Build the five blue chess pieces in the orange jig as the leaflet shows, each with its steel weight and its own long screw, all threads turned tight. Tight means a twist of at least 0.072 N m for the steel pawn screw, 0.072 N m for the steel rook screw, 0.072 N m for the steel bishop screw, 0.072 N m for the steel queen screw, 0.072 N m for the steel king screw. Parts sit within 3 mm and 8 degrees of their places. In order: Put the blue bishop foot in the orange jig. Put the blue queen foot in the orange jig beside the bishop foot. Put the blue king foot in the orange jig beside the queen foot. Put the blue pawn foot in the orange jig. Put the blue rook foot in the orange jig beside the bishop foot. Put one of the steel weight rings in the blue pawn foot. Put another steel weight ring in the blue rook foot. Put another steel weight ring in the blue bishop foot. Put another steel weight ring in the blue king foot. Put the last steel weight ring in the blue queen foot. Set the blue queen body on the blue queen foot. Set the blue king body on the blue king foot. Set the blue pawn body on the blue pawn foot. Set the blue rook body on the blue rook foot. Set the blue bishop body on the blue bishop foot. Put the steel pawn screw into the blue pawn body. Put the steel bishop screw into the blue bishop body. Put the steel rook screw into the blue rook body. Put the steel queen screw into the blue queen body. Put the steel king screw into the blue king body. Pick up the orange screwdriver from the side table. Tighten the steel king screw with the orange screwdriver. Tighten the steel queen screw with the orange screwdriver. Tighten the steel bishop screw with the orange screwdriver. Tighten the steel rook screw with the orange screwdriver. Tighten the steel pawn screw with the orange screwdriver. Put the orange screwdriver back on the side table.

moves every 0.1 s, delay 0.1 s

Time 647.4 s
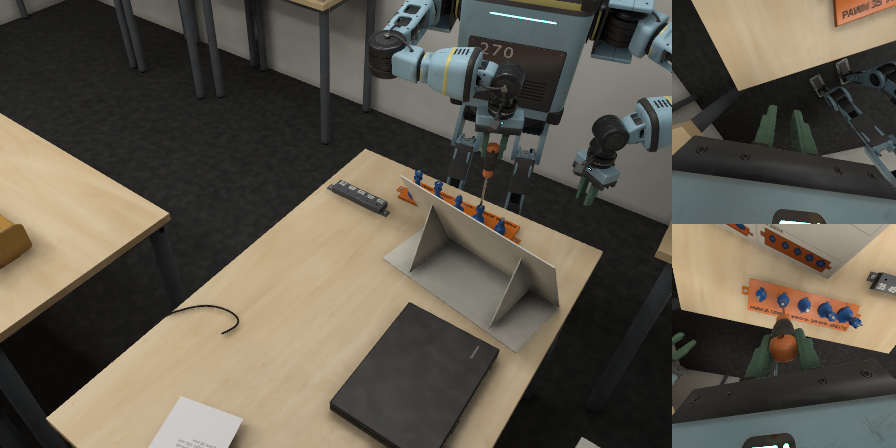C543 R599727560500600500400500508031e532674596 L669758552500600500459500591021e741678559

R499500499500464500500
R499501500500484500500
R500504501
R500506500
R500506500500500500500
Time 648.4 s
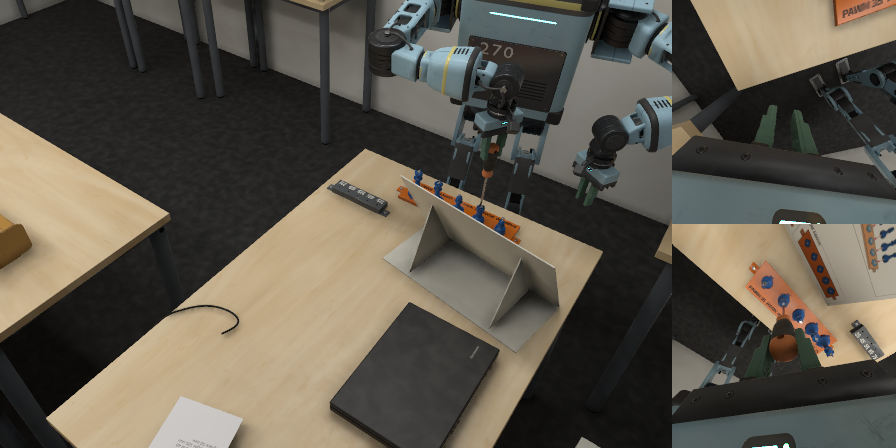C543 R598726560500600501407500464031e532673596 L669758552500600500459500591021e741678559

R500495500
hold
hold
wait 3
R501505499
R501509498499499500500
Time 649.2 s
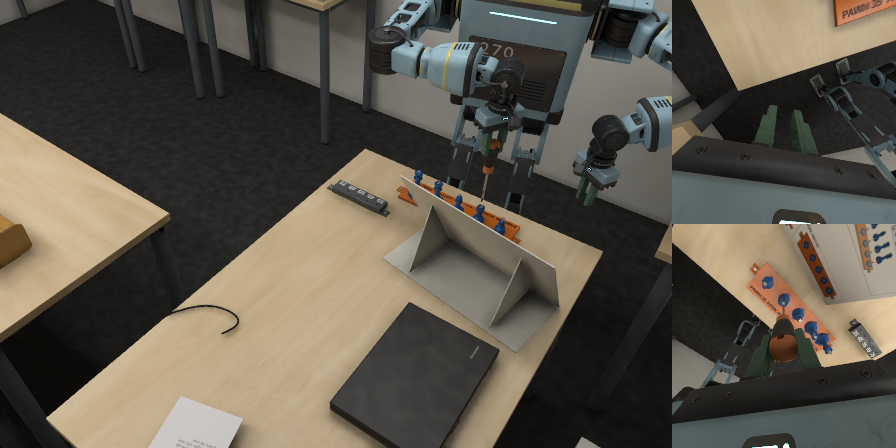C543 R598723560500600500407500464031e532671596 L669758552500600500459500591021e741678559

R501509498
R500507499
R500507500
R500506500
R500504500
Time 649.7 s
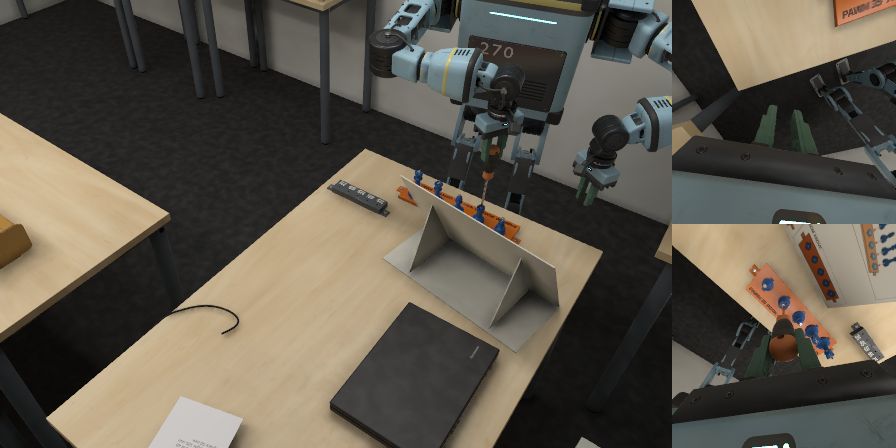C543 R599728559500600500407500463031e533674596 L669758552500600500459500591021e741678559

hold
hold
R501503500500525500500
R501503500500550499500e501504500
R502503500500558499500
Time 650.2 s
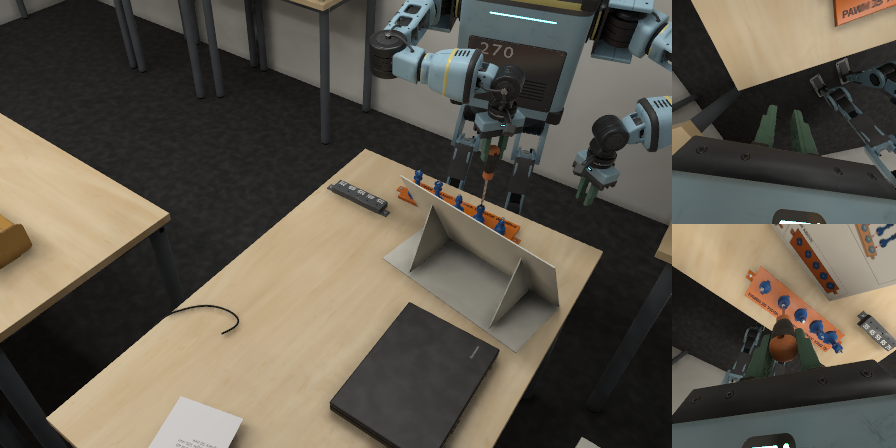C543 R599728559500600500401500488031e533674596 L669758552500600500459500591021e741678559

R502503499501558499500
R502503499501558500500e503505499
R502503498500559500500
R502503498500559499500
R501503498500559499500e502506500
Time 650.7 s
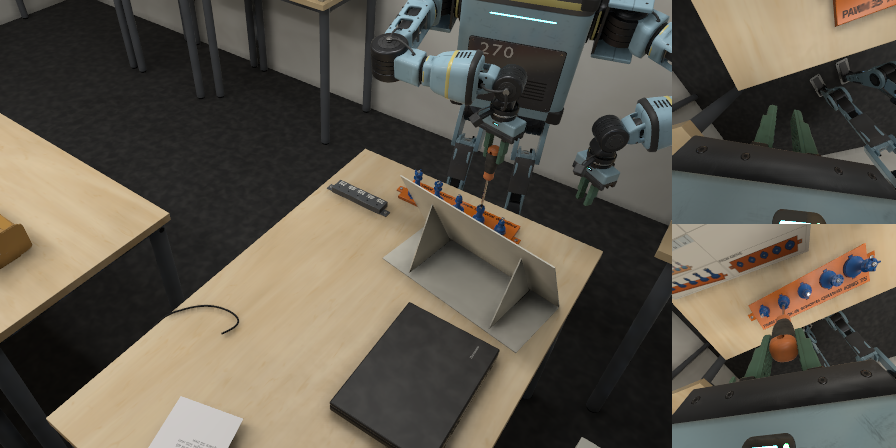C543 R600728559500600500445500583031e534677595 L669758552500600500459500591021e741678559

R501503497500559499500
R501503497501558499500
R500503497501558499500
R499503497500559499500e501506501
R499503497500559499500
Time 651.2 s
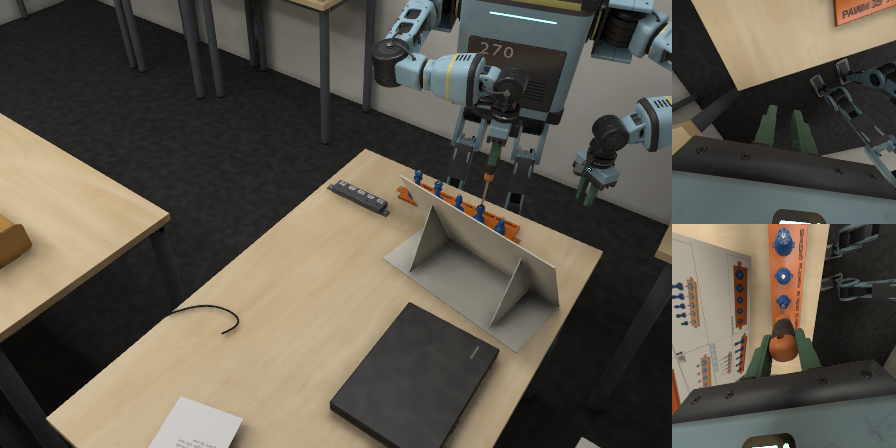C543 R600728557500600500550500587031e535680595 L669758552500600500459500591021e741678559

R498503498500559499500
R498503498500559499500e499508502
R498503498500559499500
R497503499500558499500
R497502500500558499500
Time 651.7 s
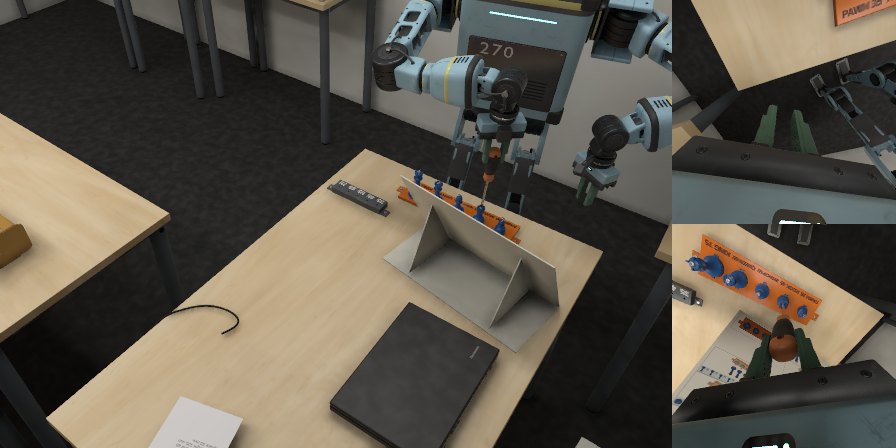C543 R599728556499600500600501494031e536683596 L669758552500600500459500591021e741678559

R497502500500559499500e499509503
R498502500500559499500
R498502501500559499500
R499502502500554500500e499508503
R499498501500530500500e497495500
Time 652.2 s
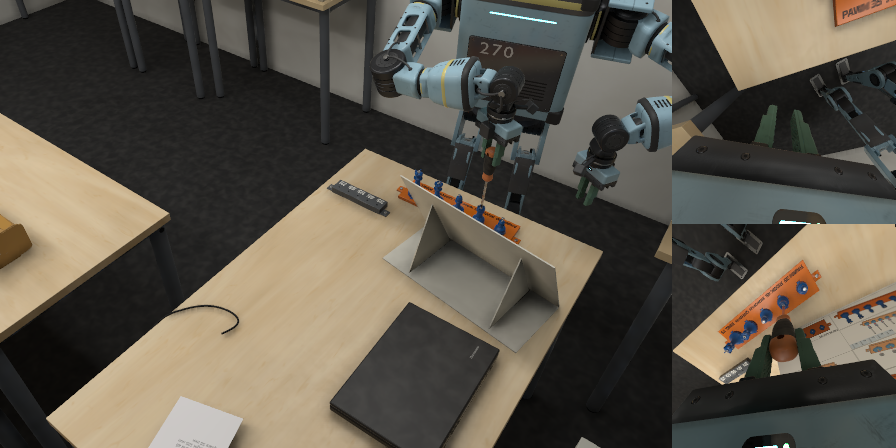C543 R598728557500600500540500408031e536689598 L669758552500600500459500591021e741677559

R500495499499501500500e495485498
R501495499499473500500e497484498
R502498499500453500500e499489498
R501499498500445500500
R502500499500444500500
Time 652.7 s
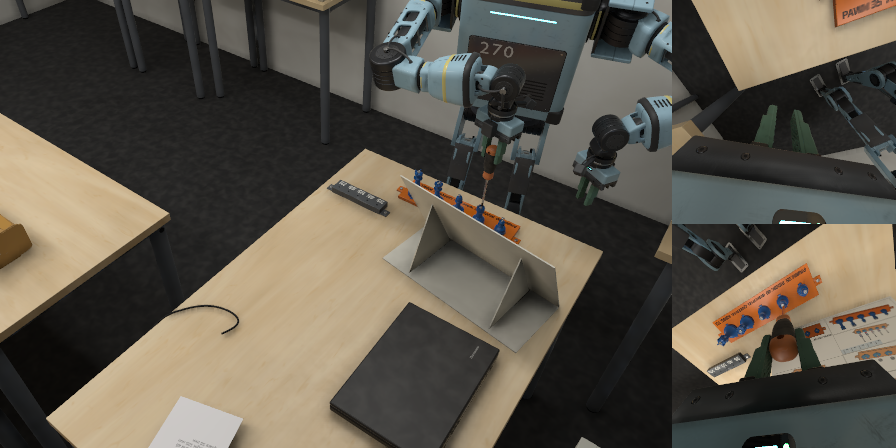C543 R598727557500600500568500427031e535683597 L669758552500600500459500591021e741677559

R502499499499444501500
R503500500499444501500
R503500500500444500500e500492498
R502500501500443500500
R502500501499443501500
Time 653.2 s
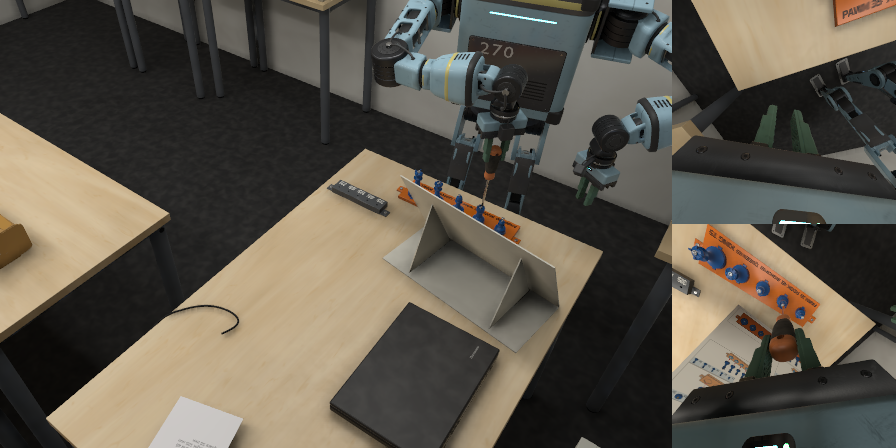C543 R600727556500600500597500526031e535680596 L669758552500600500459500591021e741677559

R502500502499444501500
R501500502500444500500
R501500502500444500500e498493500
R500500502499443501500
R500499503499443501500
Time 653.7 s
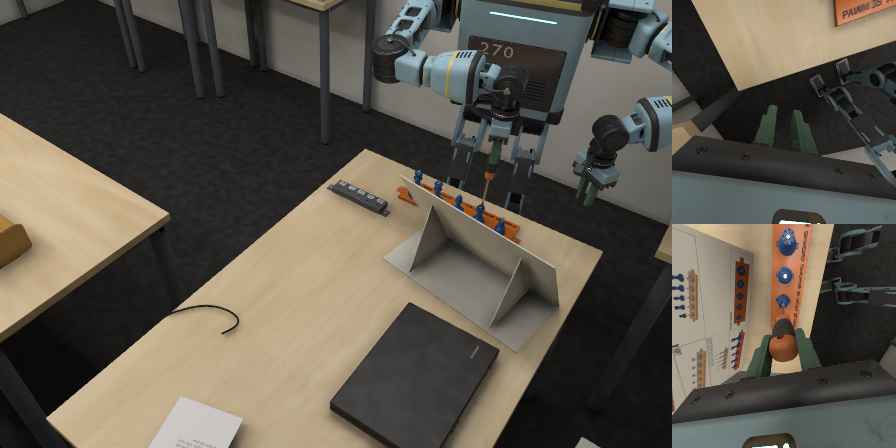C543 R600727557500600500523500597031e535677595 L669758552500600500459500591021e741677559

R499500503500444500500
R499500502500444500500
R498500502499443501500
R498500502499443501500e498493500
R498500501500443500500
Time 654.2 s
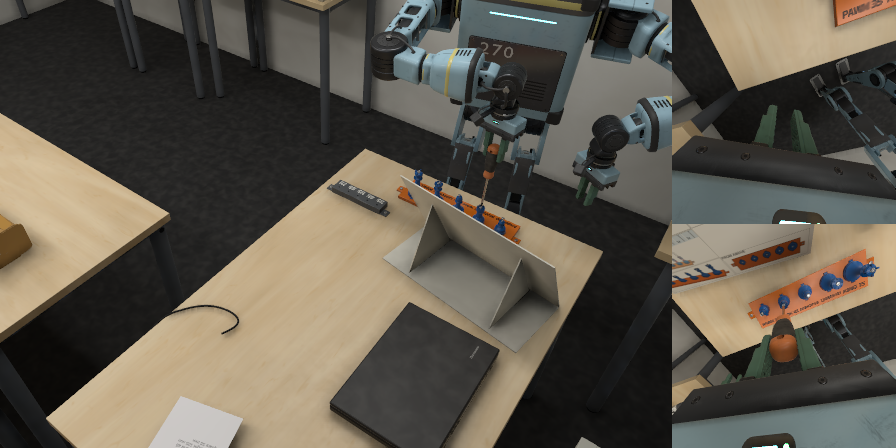C543 R600727559500600499424500565031e534675595 L669758552500600500459500591021e741677559

R498500500500444500500
R497500500499444500500
R498500500499447500500
R499500500500466501500
R499501500500486500500
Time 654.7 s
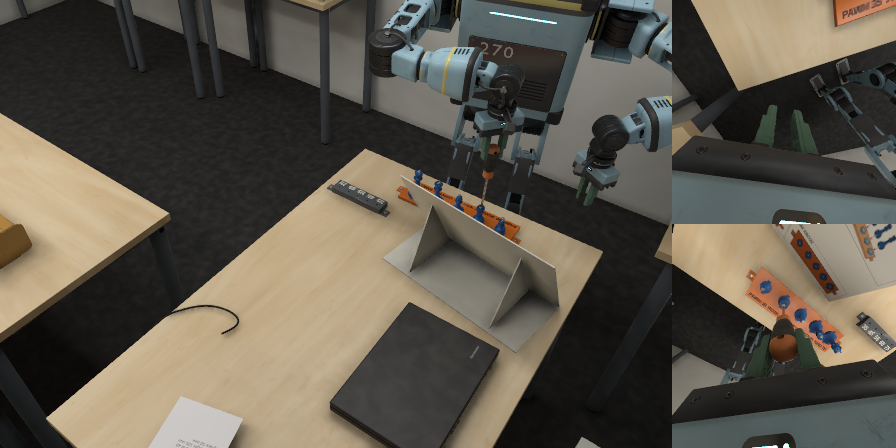C543 R599727559500600500404500471031e532673596 L669758552500600500459500591021e741678559

R500504500500496500500
R500507500
hold
hold
hold
R501503500500523500500e500500500
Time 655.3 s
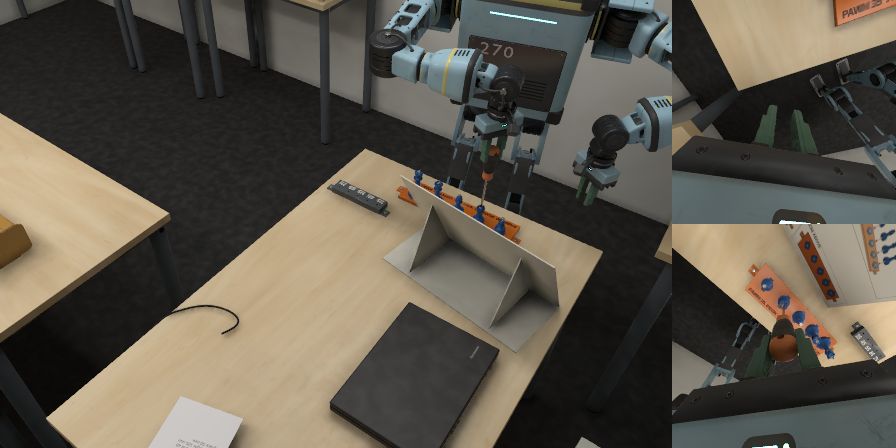C543 R599728559500600500407500464031e533674596 L669758552500600500459500591021e741677559

R502503500500547499500
R502503500500555499500
R502503499501555500500e502504499
R502503499501556500500
R502503499500556499500
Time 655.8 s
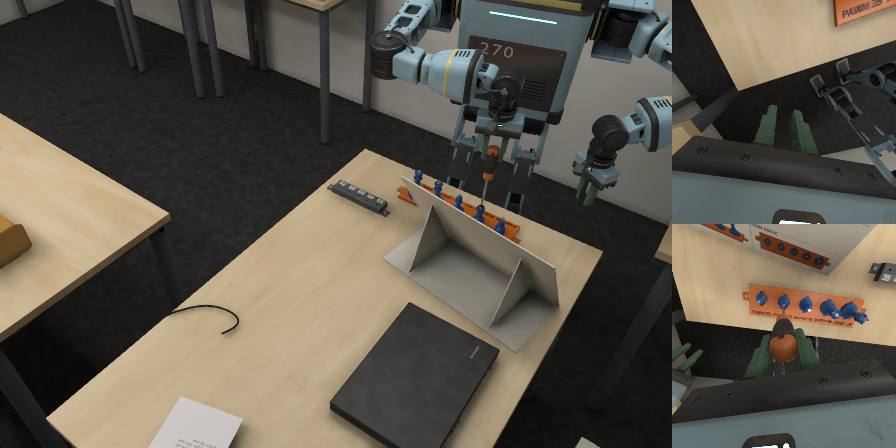C543 R600728559500600500407500538031e533675596 L669758552500600500459500591021e741678559

R502503498500556499500
R502503498501556499500e503505500
R501503497501556500500
R501503497500555500500
R500503498500556499500
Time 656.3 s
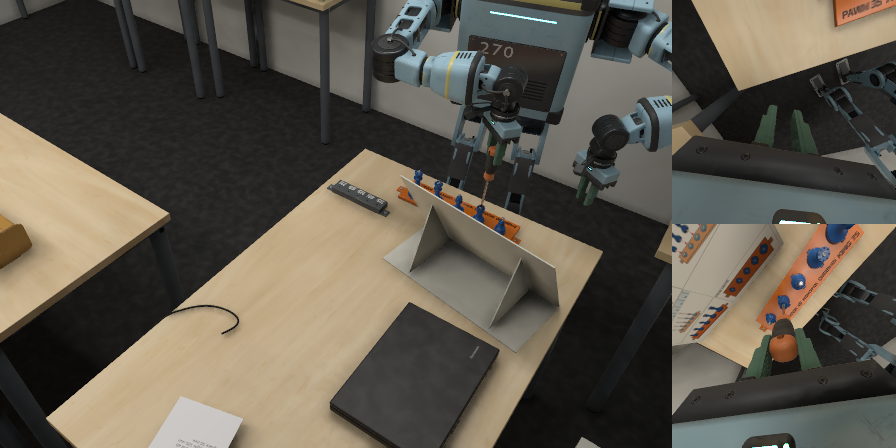C543 R600728558500600500487500599031e535677595 L669758552500600500459500591021e741677559

R499503498500556499500e500506501
R499503497500556499500
R499503497500557499500
R498503498500556499500e499507501
R498503498500552499500
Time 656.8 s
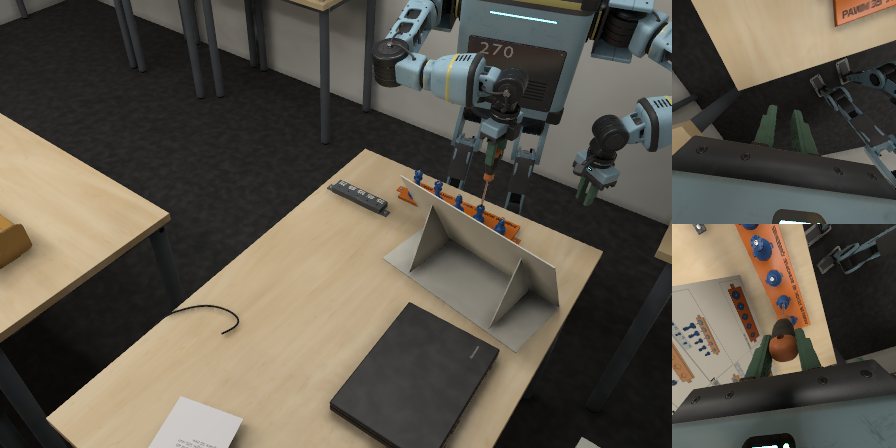C543 R600728557499600500579501561031e536680596 L669758552500600500459500591021e741677559

R499503499500534499500
hold
hold
hold
R500498500500491499500
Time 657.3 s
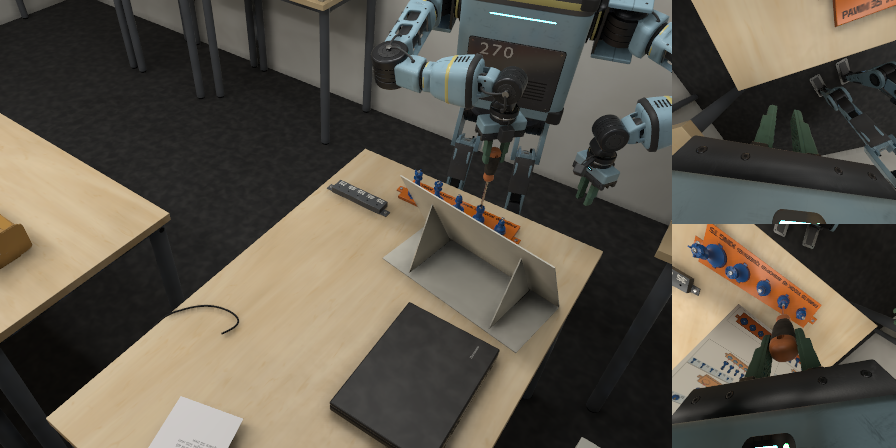C543 R600728556499600500599501517031e535682596 L669758552500600500459500591021e741678559

R500494500500478499500
R500490499500463500500
R500490500499450501500
R502493499499445501500e501488498
R505497497500444501500e504490497
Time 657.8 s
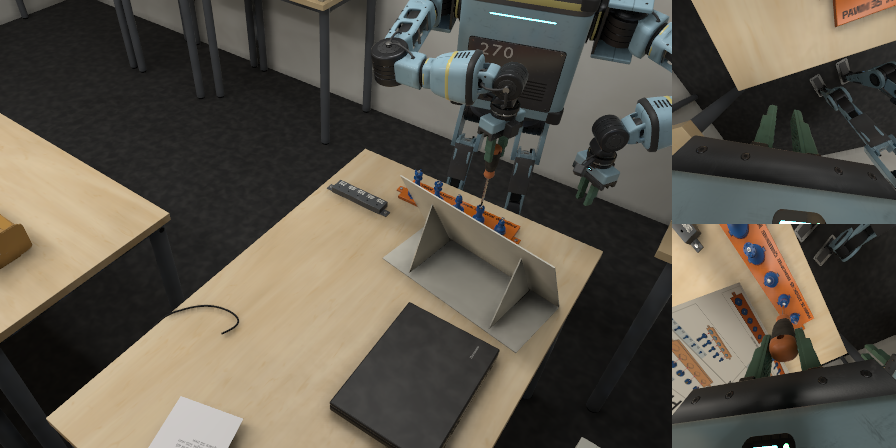C543 R600725556500600500576500565031e535679595 L669758552500600500459500591021e741678559

R507498495500444500500e507493496
R508500495500444500500e507495496
R508500495499444500500e508495496
R508500496499444501500e508496496
R508500495499444501500e508495496
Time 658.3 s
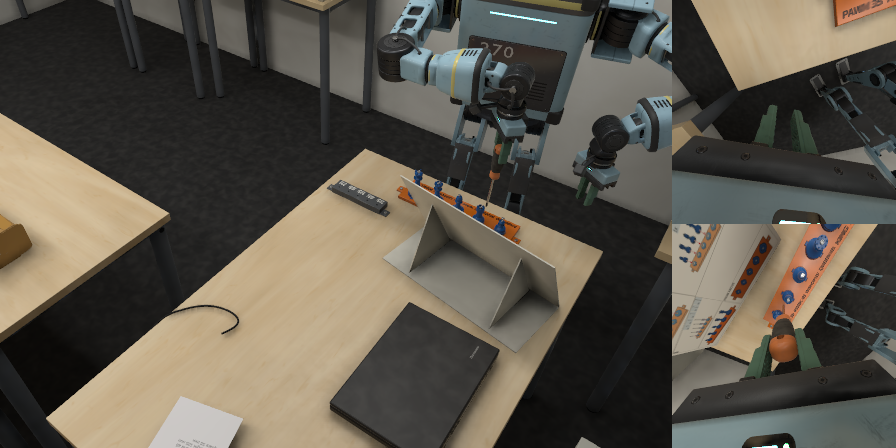C543 R603724554500600500480500598031e538675593 L669758552500600500459500591021e741677559

R509500495500444500500
R508499495500443500500
R508500495499443500500
R508500495499444500500
R508500495499445500500
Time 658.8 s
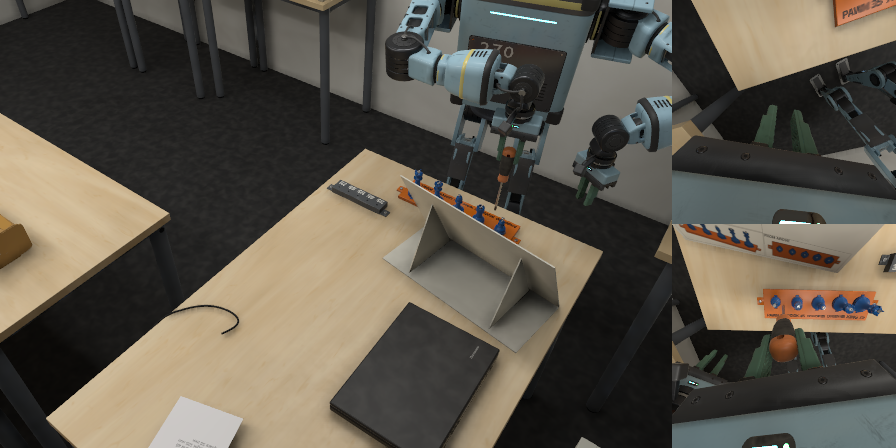C543 R608724551500600500404500528031e543673591 L669758552500600500459500591021e741677559

R508500495499446500500e508494496
R507500496499450501500
R506500497500462500500
R503499498500476500500
R501500499500488500500
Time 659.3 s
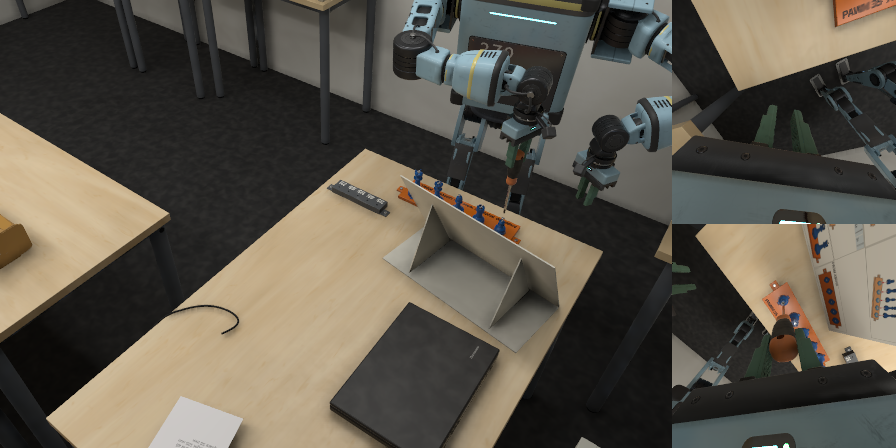C543 R612724549500600500420500440031e548671589 L669758552500600500459500591021e741678559

hold
R500500500
hold
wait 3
R500505500
R499510501
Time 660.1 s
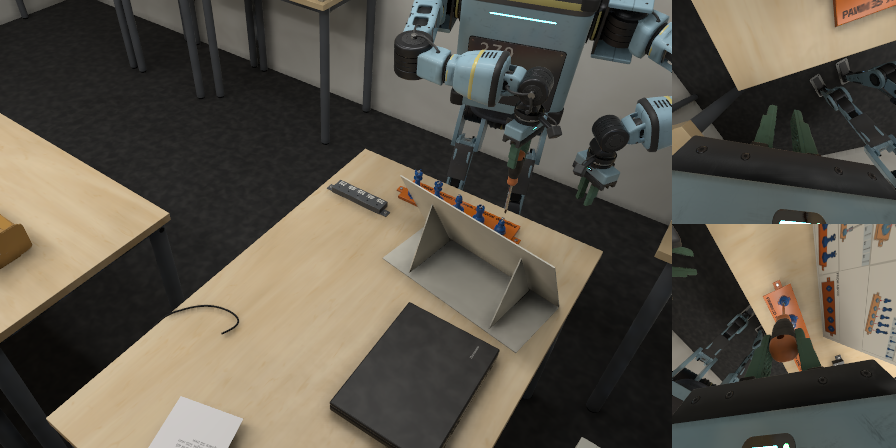C543 R612724548500600500427500432031e548671589 L669758552500600500459500591021e741678559

R499512501
R500511500
R500509500
R500507500
R500507500
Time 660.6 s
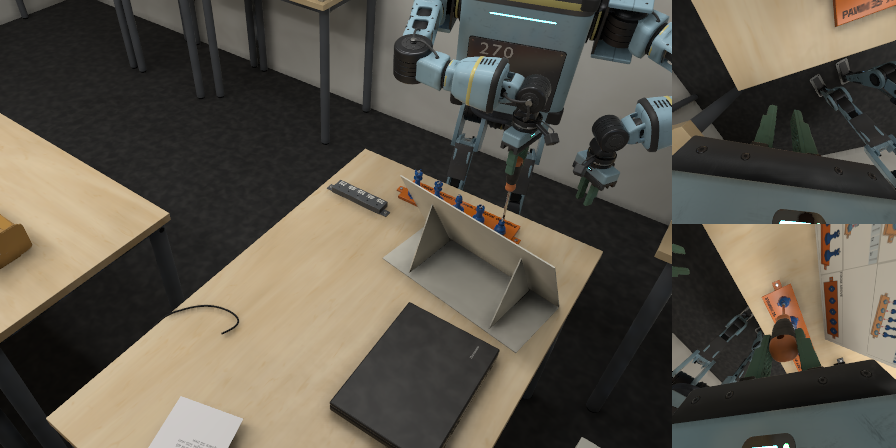C543 R612729549500600500427500432031e548674590 L669758552500600500459500591021e741678559

R499506500
hold
hold
R501503500501524500500
R502503501501547500500e502503500
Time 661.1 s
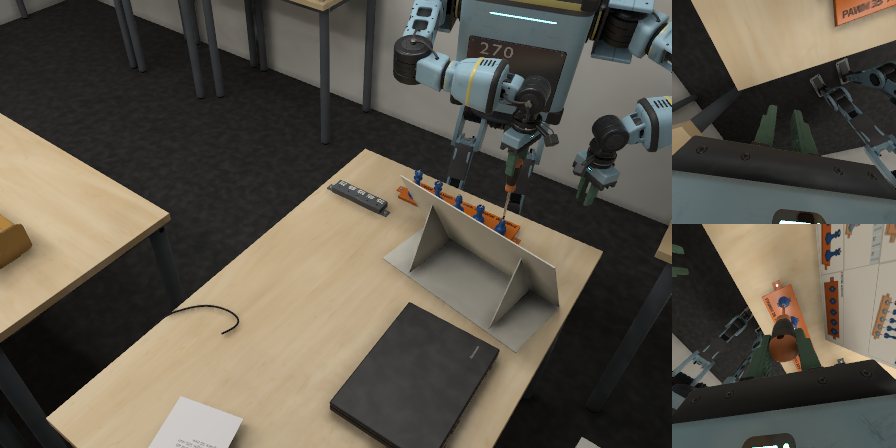C543 R612730549500600500427500432031e548675590 L669758552500600500459500591021e741678559

R503503501501556500500
R503503501501558500500
R503503500501558500500
R503503499501558500500e503504500
R503503499501559500500
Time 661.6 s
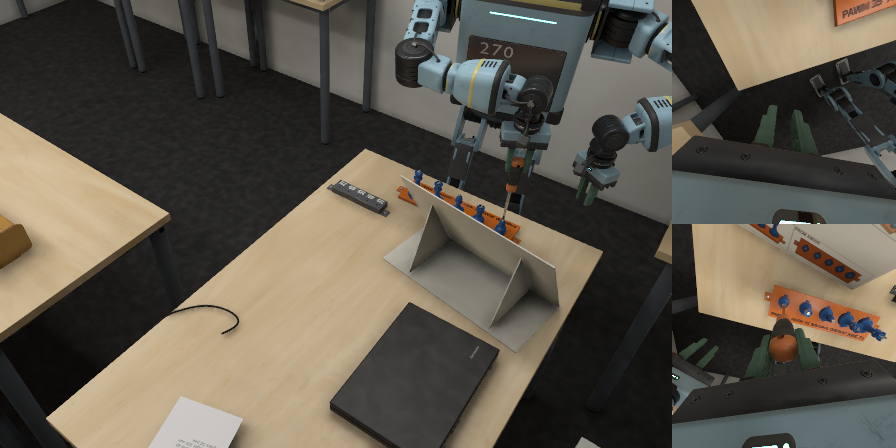C543 R613730549500600500403500525031e549677590 L669758552500600500459500591021e741678559

R502503499500559500500
R502503498500559499500
R501503497501558499500e503505500
R501503497501558499500
R501503497501559499500
